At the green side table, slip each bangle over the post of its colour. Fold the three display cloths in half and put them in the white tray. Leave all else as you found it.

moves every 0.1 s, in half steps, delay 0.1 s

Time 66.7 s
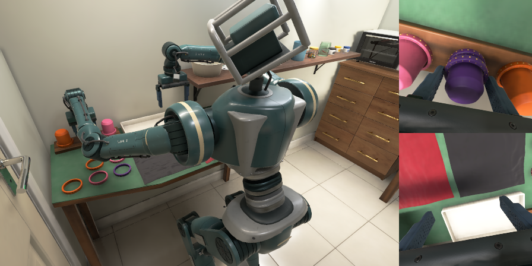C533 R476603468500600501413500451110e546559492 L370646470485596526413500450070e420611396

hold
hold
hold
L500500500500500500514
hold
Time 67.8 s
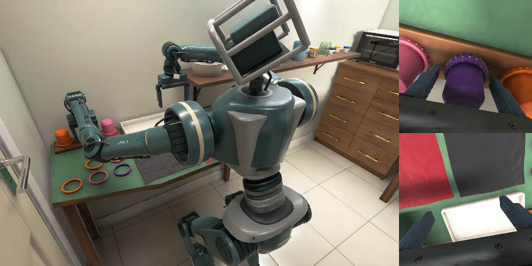C533 R476603468500600501413500451110e546559492 L371648469485596526413500450084e420612395

L521478461
L522476460
L520478460
L518480466500500500500
L517486468
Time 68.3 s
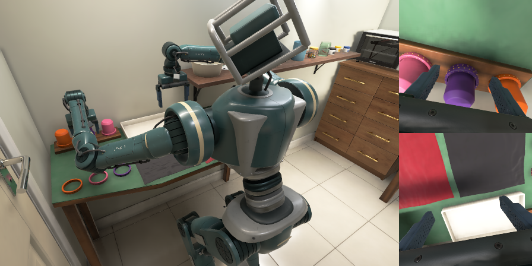C533 R476603468500600501413500451110e546559492 L376642459485595526413500450084e419613383

L516490470
L519492465
L525494456
L530500448
L531504444
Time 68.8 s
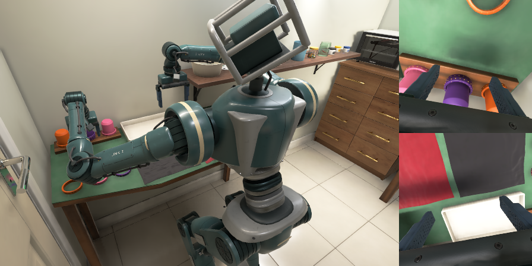C533 R476603468500600501413500451110e546559492 L383640448485595526413500451084e419613371

L531508439500500500500e505478417
L532510437
L534514439
L532518442500500500500
L528524451
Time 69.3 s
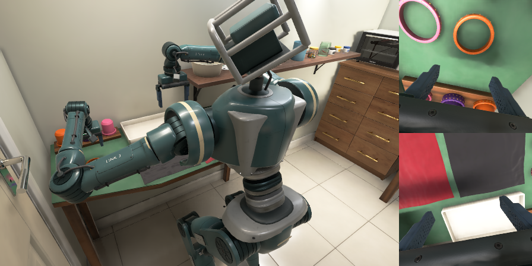C533 R476603468500600501413500451110e546559492 L391643433485595526413500451084e421604349

L525526459e517486453
L518530469e522528471
L510530478
L503520488
hold
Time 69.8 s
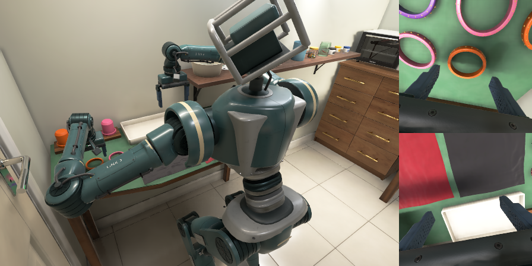C533 R476603468500600501413500452110e546559492 L395650427485595526413500451084e425606341

hold
hold
L500506500
L502514501
L502522501
L500524500
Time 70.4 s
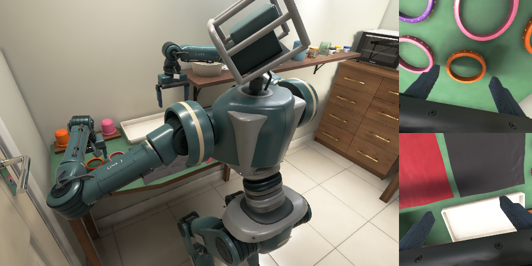C533 R476603468500600501413500451110e546559492 L395652427485595526413500451084e426607341

L501522498
L501518498
hold
hold
hold
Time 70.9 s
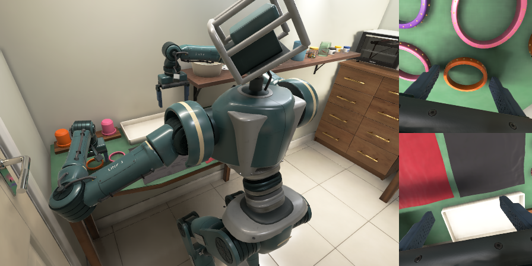C533 R476603468500600501413500451110e546559492 L395656426485595526413500451084e426609341

L499500502500500500496
hold
L500500500500500500496
hold
L500500500500500500496
hold
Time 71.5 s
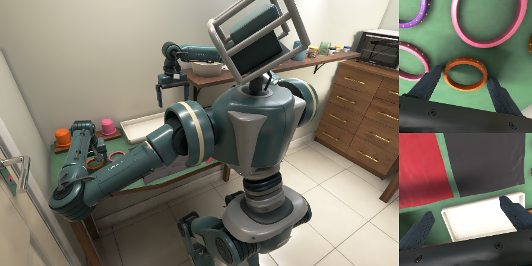C533 R476603468500600501413500451110e546559492 L395656426485595526413500451074e426609341

L500500500500500500496
hold
L500500500500500500496
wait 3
L500488500
L500474500
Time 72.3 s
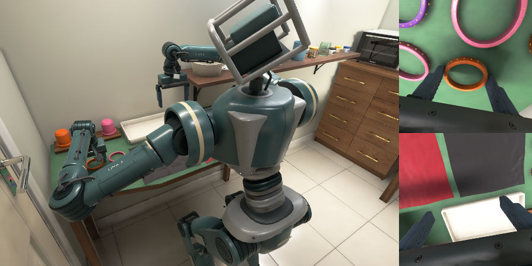C533 R476603468500600501413500451110e546559492 L395655426485595526413500451070e426608341

L497462501
L496458502
L492452504
L487446508
L480444515
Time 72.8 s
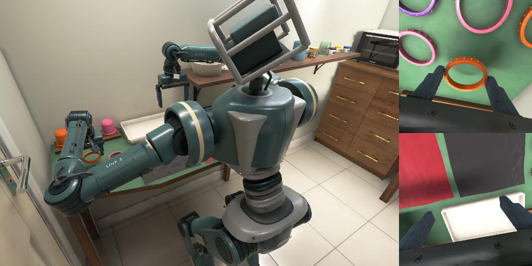C533 R476603468500600501413500452110e546559492 L394644427485596526413500451070e423603342

L475446519
L469452520e482488534
L466460523e486524546
L458470530501502498500e486538560
L449472536
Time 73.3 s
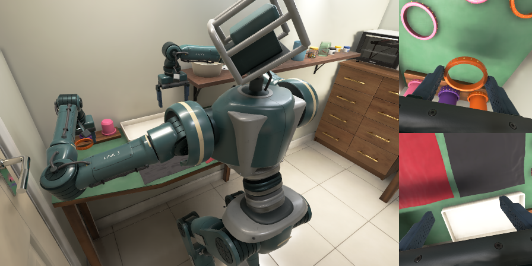C533 R476603468500600501413500451110e546559492 L385632433486596526413500451070e419601352

L443478541
L441484545
L439490544
L439496544
L440500542500500500500
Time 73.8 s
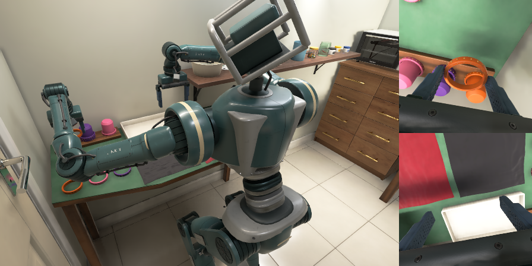C533 R476603468500600501413500451110e546559492 L369629444486596526413500451070e416605373

L444502540
L447504536
L449506533
L453506531
L458504527
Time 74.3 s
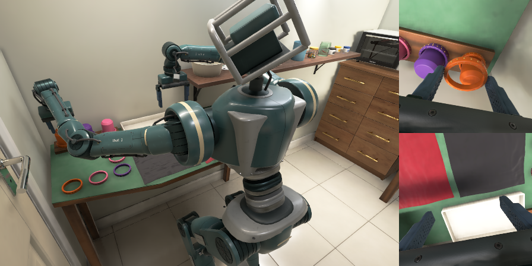C533 R476603468500600501413500451110e546559492 L355630454486596525413501451070e416600391

L464504524
L469506520
L478504514
L490502508
hold
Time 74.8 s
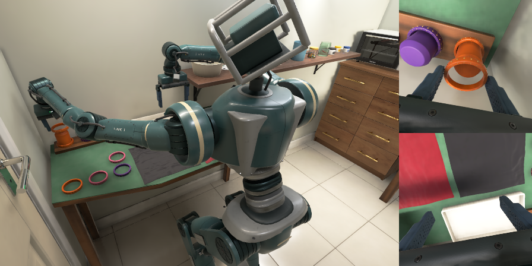C533 R476603468500600501413500451110e546559492 L349631458486596526413500451070e417593402

L500502500500500500500
hold
L500500500
L500502500
L498510499
L497516498
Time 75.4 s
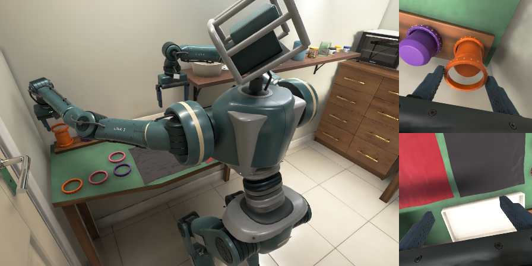C533 R476603468500600501413500451110e546559492 L349631458485596526413500451070e417593402

L497520498
L498520499
L500520500
L500522500
L500526500
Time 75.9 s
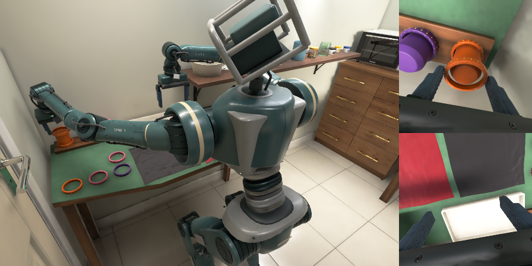C533 R476603468500600501413500451110e546559492 L348636457486596526413500451070e418596401

L500528500
L500530500
L500530500
L500530500
L500528500
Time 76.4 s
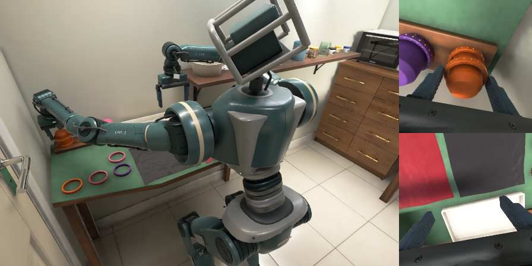C533 R476603468500600501413500451110e546559492 L348644457486596526413500451070e418599401

L500526500
L500518500
hold
hold
L500502500500500500514
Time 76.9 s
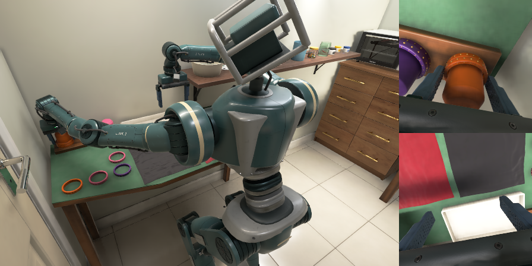C533 R476603468500600501413500451110e546559492 L348648457485596526413500451070e418600401

hold
hold
hold
hold
hold
L507492486
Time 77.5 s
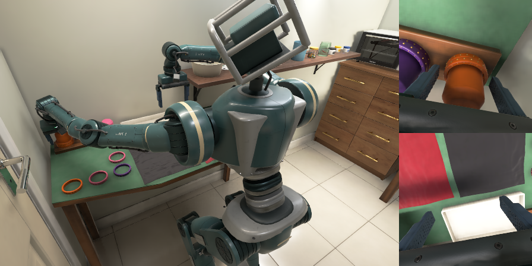C533 R476603468500600501413500451110e546559492 L348648457485596526413500451084e419601401

L515482471
L518476459
L520476460
L521478461
L521480466
